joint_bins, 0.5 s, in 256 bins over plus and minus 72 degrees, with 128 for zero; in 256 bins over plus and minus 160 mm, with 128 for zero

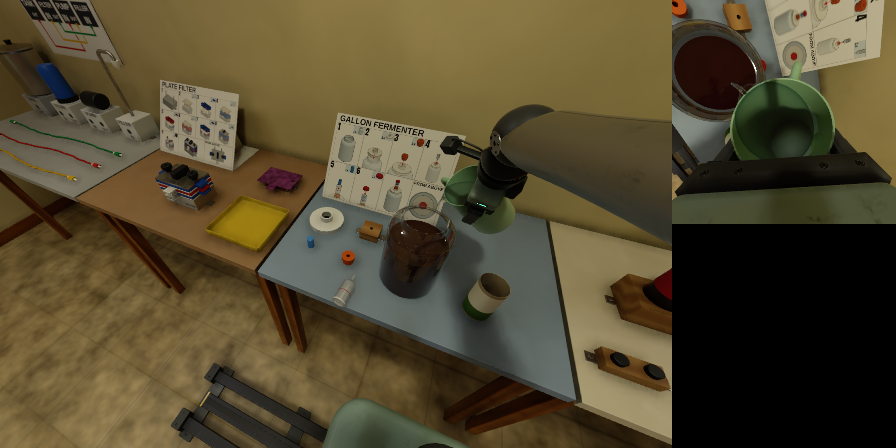R joints -50 -5 -35 114 -19 42 -55, 507 69 293, 52 -4 -86, 84 -16 51, 91. Torso joints 397. Base. Camera 7 181 649, 64 27 -72, 39 -92 0

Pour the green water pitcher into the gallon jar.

129 128 136 132 103 128 147 188 128 128 128 128
